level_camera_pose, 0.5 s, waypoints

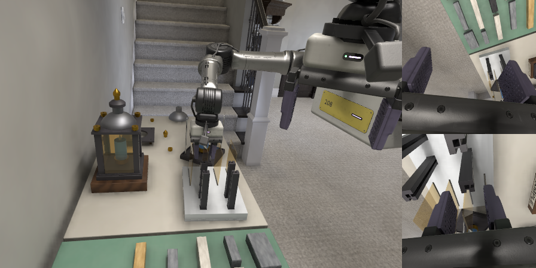R 37 409 718, 0 100 0, -100 0 -10, 40. L 170 121 301, 0 100 0, -91 0 42, 94. Base. Camera 603, 3 43 90, 100 -7 0
R509602430500600500400500490040 L543530325500600500409500542094 B500500500

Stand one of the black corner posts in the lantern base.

R510610430500600500400500491038
